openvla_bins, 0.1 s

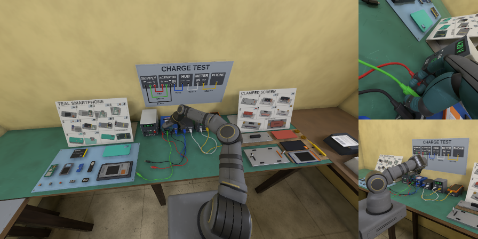R -84 88 830, -4 68 74, -99 5 -11, 14, tips 14 26 103, 20 53 105, 3 53 104. Base. Head -6 44. Camera 689, 0 -72 -70

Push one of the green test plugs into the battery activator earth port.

128 128 128 128 127 129 50 128 128 128 128 128 128 128 129 128 128 128 128 128 128
